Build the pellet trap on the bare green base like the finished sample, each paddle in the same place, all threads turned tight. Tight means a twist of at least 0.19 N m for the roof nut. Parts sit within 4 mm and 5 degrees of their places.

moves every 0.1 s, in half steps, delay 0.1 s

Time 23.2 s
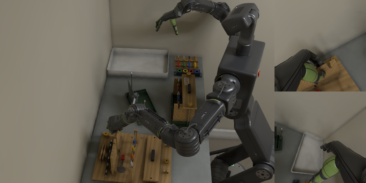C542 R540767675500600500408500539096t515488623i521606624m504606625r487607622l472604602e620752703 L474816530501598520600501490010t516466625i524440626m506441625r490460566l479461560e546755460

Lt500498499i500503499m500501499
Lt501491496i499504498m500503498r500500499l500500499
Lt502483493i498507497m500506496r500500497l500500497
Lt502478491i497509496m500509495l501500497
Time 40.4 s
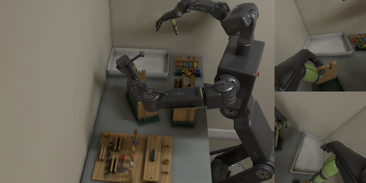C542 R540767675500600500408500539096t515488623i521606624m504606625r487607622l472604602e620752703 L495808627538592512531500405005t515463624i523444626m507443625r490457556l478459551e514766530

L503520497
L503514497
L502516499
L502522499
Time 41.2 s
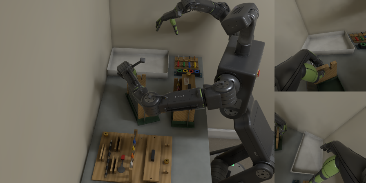C542 R540767675500600500408500539096t515488623i521606624m504606625r487607622l472604602e620752703 L495816628537591516531504405005t515463624i522444626m507443625r490457556l478459551e516772529

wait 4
Lt501491497i500505498m499504498
Lt500499500i500501500m500501500
Lt500502500i500498500m500498500
Lt500504500i500496500m500496500
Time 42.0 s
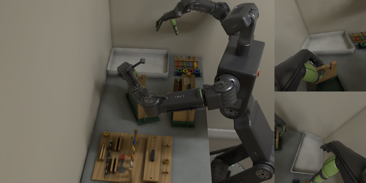C542 R540767675500600500408500539096t515488623i521606624m504606625r487607622l472604602e620752703 L495816627537591516531504405006t515464624i523443626m506443625r490457556l478459551e516772528

Lt500506500i500493500m500493500r500501502l500501501
Lt500506500i500494500m500494500r500503503l501503503
Lt500503500m500497500r500501505l501502505
Li501499500r500501503
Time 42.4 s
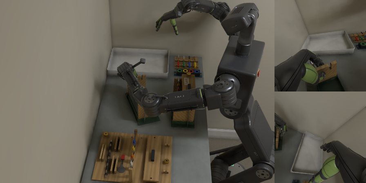C542 R540767675500600500408500539096t515488623i521606624m504606625r487607622l472604602e620752703 L495817627537591516531504405018t515470624i523437626m507437625r490458557l478460552e516772528

L500488498t500499500r499499505
L500472498r500501505l500499503
L500448492500498500500r500501505
L498428483498492500500l500500502e492460482
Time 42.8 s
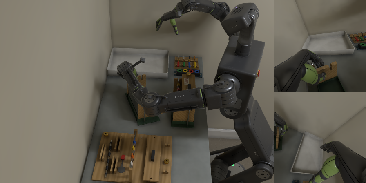C542 R540767675500600500408500539096t515488623i521606624m504606625r487607622l472604602e620752703 L495814627537591516531504405019t515470624i524436626m507436625r490459563l479461557e515771528

L492436457496478499500l500500501e491454453
L483470424492458500500
L477498398488444499500l500500501
L475504391488438499500
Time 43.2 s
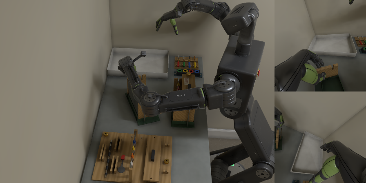C542 R540767676500600500408500539096t515488623i521606624m504606625r487607622l472604602e620752703 L493803619534592519547501412019t515470624i524436626m507436625r490460566l478460559e514763517

L477506392488438497500
L478506396486438497500
L478508396486438499500
L476506395486438499500e525484440
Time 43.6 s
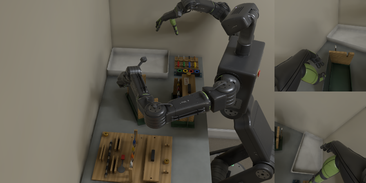C542 R540767675500600500408500539096t515488623i521606624m504606625r487607622l472604602e620752703 L488805596525594524581493442019t515470624i524436626m507436625r490460566l478461559e518758497

L476506395486438499500e522482452
L475506397488438499500
L478508396488438497500
L476504395489438493500
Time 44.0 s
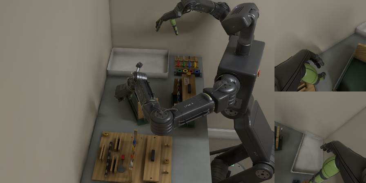C542 R540768675500600500408500539096t515488623i521606624m504606625r487607622l472604602e620752703 L482807574514596525598489485019t515470624i524436626m507436625r490460566l478461559e524755485

L475506397492440492500
L475508397494440490500
L475508397495440488500e516494477
L474508397497438487500e515492479
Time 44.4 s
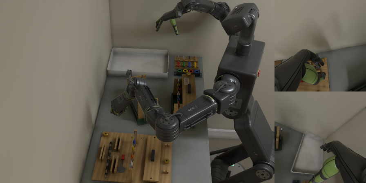C542 R540767675500600500408500539096t515488623i521606624m504606625r487607622l472604602e620752703 L476808551508597524594484531019t515470624i524436626m507436625r490460566l478461559e529755477

L474506395499438487500
L476508395497440485500
L475508397497440485500
L475508397499440487500
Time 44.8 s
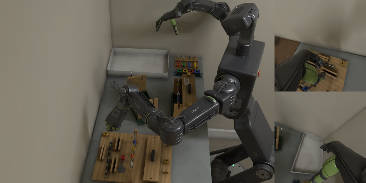C542 R540767675500600500408500539096t515488623i521606624m504606625r487607622l472604602e620752703 L470810529506596526569477569019t515470624i524436626m507436625r490460566l478461559e532754473

L475508397498440489500
L475508397497440487500
L478524410497444487500e488502514
L482552430498456491500e488510516
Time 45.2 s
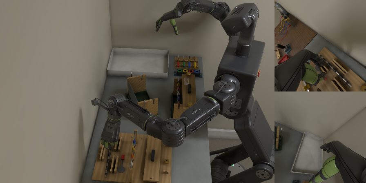C542 R540767675500600500408500539096t515488623i521606624m504606625r487607622l472604602e620752703 L465813506503596528529472592019t515470624i524436626m507436625r490460566l478461559e533755472

L489572454499472496500e488520516
L496578481e491522512
L503562497
L504538501498500501500
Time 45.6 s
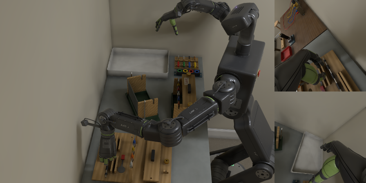C542 R539767675500600500408500539096t515488623i521606624m504606625r487607622l472604602e620752703 L462827495502596528506472596019t515470624i524436626m507436625r490460566l478461559e531758475

L504516501
hold
hold
hold
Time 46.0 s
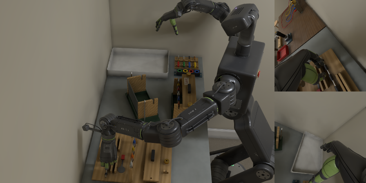C542 R540767675500600500408500539096t515488623i521606624m504606625r487607622l472604602e620752703 L462833495501596527506473596019t515470624i524436626m507436625r490460566l478461559e531760475

hold
hold
L501498502
L503496505
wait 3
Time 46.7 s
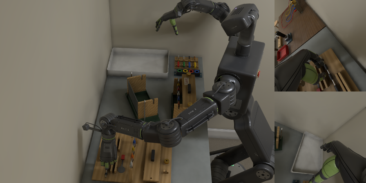C542 R540767675500600500408500539096t515488623i521606624m504606625r487607622l472604602e620752703 L462833496501596527506473596019t515470624i524436626m507436625r490460566l478461559e531760476

L502514500t500511500i500490500m500489500
L502530500
L502534500500500498500
L500528500m500497500
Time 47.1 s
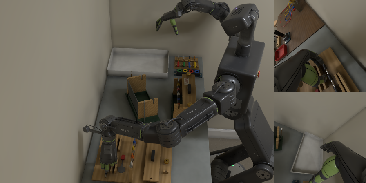C542 R540767675500600500408500539096t515488623i521606624m504606625r487607622l472604602e620752703 L462837496502596527506473596037t515479624i524427626m507427625r490460566l478461559e530762476

L501518496
L501508488
L502502474
L501498461
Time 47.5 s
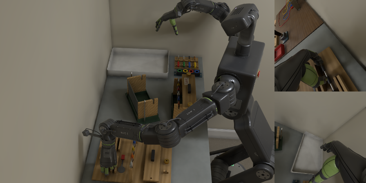C542 R540767675500600500408500539096t515488623i521606624m504606625r487607622l472604602e620752703 L462841494502596527506472596040t515481624i524426626m507425625r490460566l478461559e530763477

L500498451
L497498444
L498496442
L500496442
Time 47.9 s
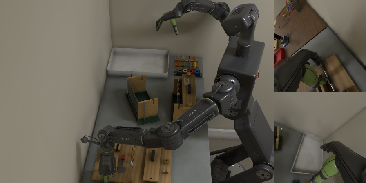C542 R540767675500600500408500539096t515488623i521606624m504606625r487607622l472604602e620752703 L461841483502596527506473596040t515481624i524426626m507426625r490460566l478461559e532763475

L500498442
L499498446
L500496459
L500496473
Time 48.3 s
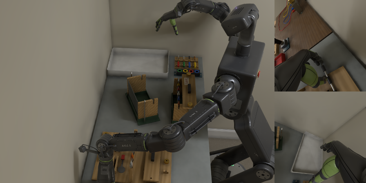C542 R540767675500600500408500539096t515488623i521606624m504606625r487607622l472604602e620752703 L461841471502596528506472596040t515481624i524426626m507425625r490460566l478461559e534763472

L501498488
hold
L502496500
hold
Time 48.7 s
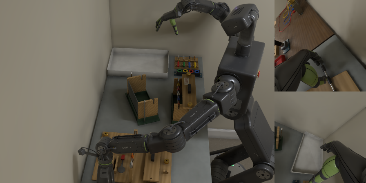C542 R540767675500600500408500539096t515488623i521606624m504606625r487607622l472604602e620752703 L460841468502596527506473596040t515481624i524426626m507425625r490460566l478461559e534764472

hold
hold
L504496501
L504486501
L501476502
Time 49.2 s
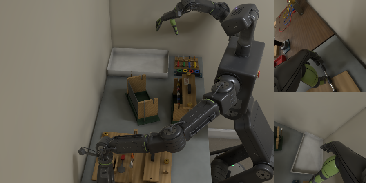C542 R540767675500600500408500539096t515488623i521606624m504606625r487607622l472604602e620752703 L461841468502596527506473596040t515481624i524426626m507425625r490460566l478461559e534764472

L501468502
L501466502e500482498
L504472501
L502482500
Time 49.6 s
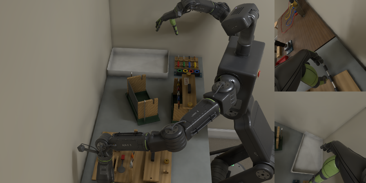C542 R540767675500600500408500539096t515488623i521606624m504606625r487607622l472604602e620752703 L460834469502596527506473596040t515481624i524426626m507425625r490460566l478461559e535761471

hold
L502494500
hold
hold
hold
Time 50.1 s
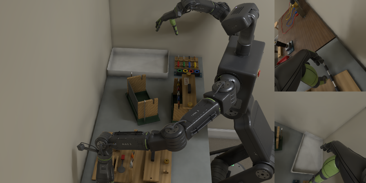C542 R540767675500600500408500539096t515488623i521606624m504606625r487607622l472604602e620752703 L460833468502596527506473596040t515481624i524426626m507425625r490460566l478461559e535760470

Lt500503501i499495501m499504498
Lt500513502i497485502m499517487
Lt500523501i494476500m499530467
Lt500526498i493475497m500525458
Lt500519497i494483496m501513464
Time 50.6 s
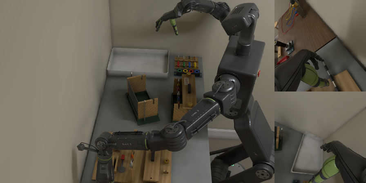C542 R540767675500600500408500539096t515488623i521606624m504606625r487607622l472604602e620751703 L460833468502596527506473596055t515498626i520406627m505450603r490460566l478461559e535760470

Lm501502485
Lm500501494
Lm500500497
Lt500490501i500505501
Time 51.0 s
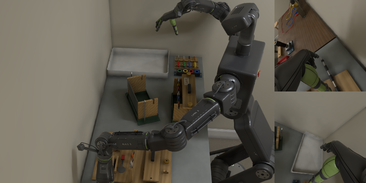C542 R540767675500600500408500539096t515488623i521606624m504606625r487607622l472604602e620751703 L460833468502596527506473596071t515512623i515394624m506457577r490460566l478461559e535760470

L501498502500504502500t500484501i500511502
L503498505498510501500t500485498i500513501
L503496505498514501500t500489493i500513495
L502496507498518501500t501488485i500511490
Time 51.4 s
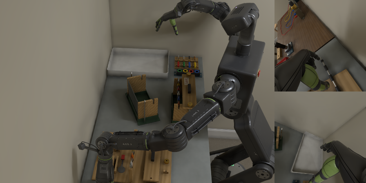C542 R540767675500600500408500539096t515488623i521606624m504606625r487607622l472604602e620751703 L460833469503596526510474596049t515496623i515407625m506457575r490460566l478461559e536760470

L502496509496524501500t501490485i501513483
L503496511496530501500t501488489i501511487
L503498513493536502500t501488495i501510492
L503498515493544504500i501510498
